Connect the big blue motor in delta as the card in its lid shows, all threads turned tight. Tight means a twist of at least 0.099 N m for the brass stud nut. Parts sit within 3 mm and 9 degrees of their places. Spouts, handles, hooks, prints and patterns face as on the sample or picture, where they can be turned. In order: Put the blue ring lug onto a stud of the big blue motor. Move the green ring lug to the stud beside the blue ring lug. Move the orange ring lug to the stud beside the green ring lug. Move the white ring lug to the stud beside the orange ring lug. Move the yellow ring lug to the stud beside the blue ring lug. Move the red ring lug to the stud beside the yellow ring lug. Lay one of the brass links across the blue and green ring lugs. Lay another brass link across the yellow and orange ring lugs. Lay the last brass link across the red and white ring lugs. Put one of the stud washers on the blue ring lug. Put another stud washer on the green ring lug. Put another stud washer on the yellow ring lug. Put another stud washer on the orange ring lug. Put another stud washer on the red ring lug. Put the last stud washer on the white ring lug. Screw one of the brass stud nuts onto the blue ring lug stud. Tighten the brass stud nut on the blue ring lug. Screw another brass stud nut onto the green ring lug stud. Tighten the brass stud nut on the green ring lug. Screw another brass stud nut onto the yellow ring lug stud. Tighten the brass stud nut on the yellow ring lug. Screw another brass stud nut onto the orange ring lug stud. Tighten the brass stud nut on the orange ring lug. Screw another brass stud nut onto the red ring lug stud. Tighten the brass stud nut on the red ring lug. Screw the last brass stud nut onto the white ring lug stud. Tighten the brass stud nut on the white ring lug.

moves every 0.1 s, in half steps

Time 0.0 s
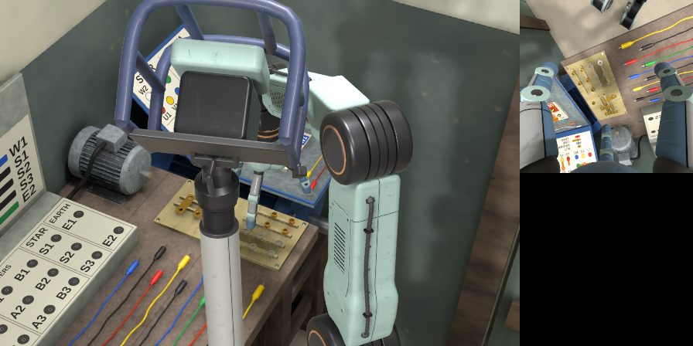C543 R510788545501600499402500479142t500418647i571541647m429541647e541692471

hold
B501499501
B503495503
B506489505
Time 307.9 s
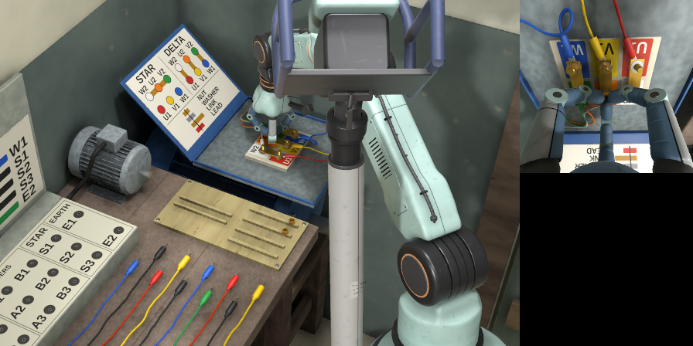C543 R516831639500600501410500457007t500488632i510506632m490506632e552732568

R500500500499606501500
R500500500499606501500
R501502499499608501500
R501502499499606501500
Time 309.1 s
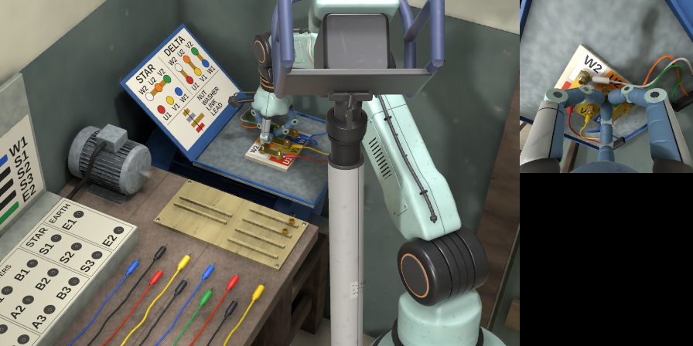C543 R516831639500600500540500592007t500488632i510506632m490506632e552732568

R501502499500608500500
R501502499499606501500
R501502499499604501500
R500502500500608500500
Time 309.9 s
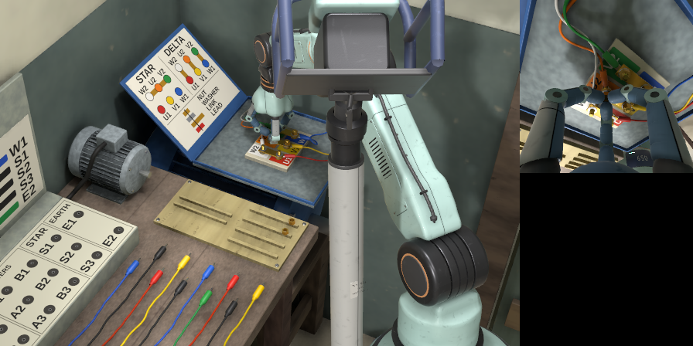C543 R516831639500600500589500455008t500488632i510505632m490506632e552732568

R500502500500586500500
R500502500500566500500
R500502500500536500500
R500502500500512500500
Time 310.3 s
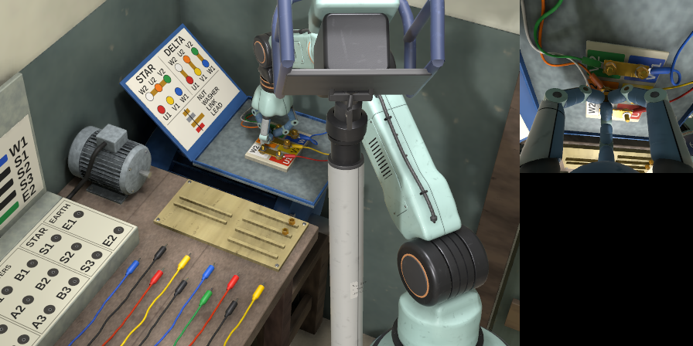C543 R516831639500600500564500423008t500488632i510505632m490506632e552732568

hold
hold
R500502500500496500500t500503498i497498498m503497498
R500502500500488500500t500499500i499500500m501500500
R500502500500468500500t500498500i502501500m498501500
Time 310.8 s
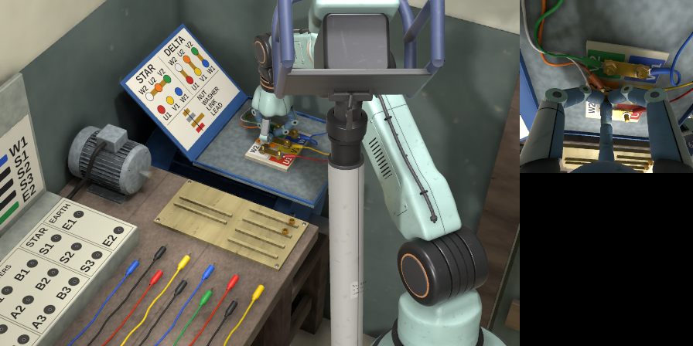C543 R516831639500600500566500425008t500488632i510505632m490506632e552732568

R500502500500446500500t500496500i503502500m497502500
R500500500500422500500t500497500
R500500500501404499500i502501500
R500500500501398499500i501501500m499501500
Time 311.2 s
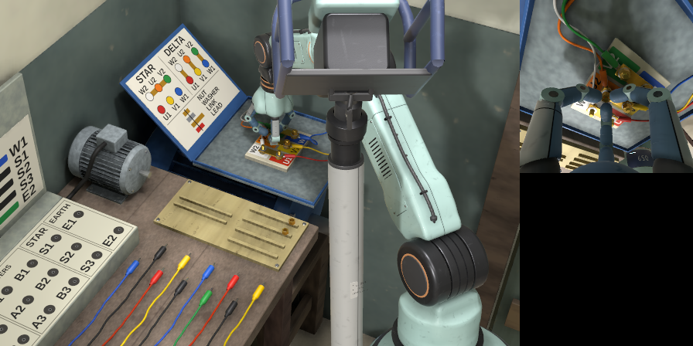C543 R516831639500600500596500472014t500484632i513507632m487507632e552732568

R500498500500398500500
R499498501500396500500
R500500500501398499500
R500502500501396499500
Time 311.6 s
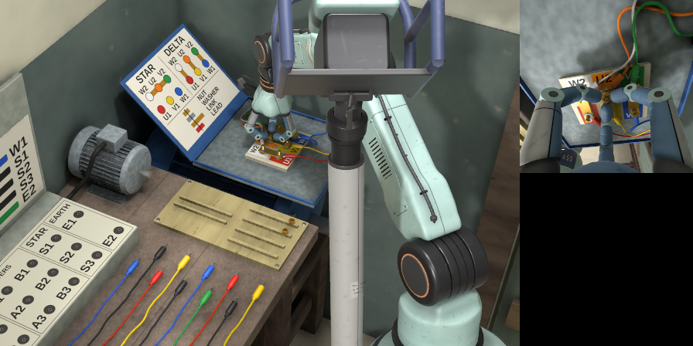C543 R516831639500600500588500548015t500484632i513508632m487508632e552732568

R500500500500396500500
R500500500500398500500
R500500500501398499500
R500500500501396499500
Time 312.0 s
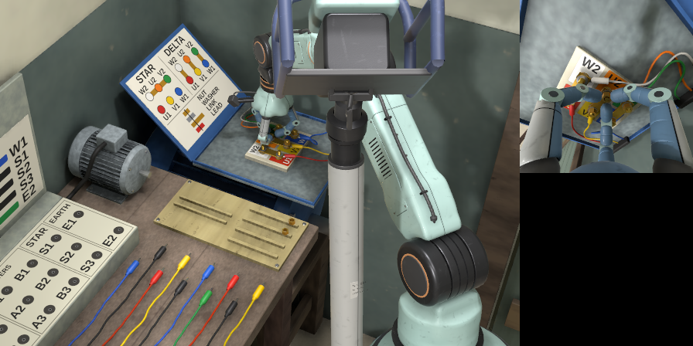C543 R516831639500600500528500596015t500484632i513508632m487508632e552732568

R500500500500396500500
R500500500500396500500
R500500500501396499500
R500500500501398499500
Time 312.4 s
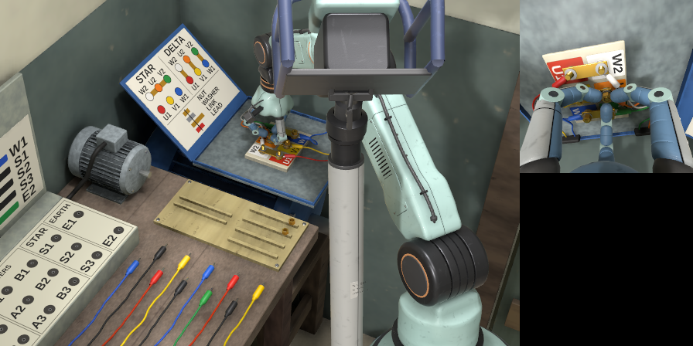C543 R516831639500600500451500587015t500484632i513508632m487508632e552732568

R500500500499398499500
R500500500499398499500
R500500500501398499500
R500500500501396499500
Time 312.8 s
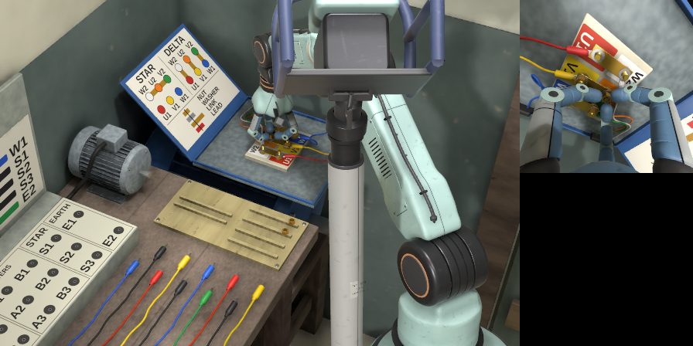C543 R516831639500600500404500527015t500484632i513508632m487508632e552732568

R500500500500396500500
R500500500500398500500
R500500500501398499500
R500500500501396499500
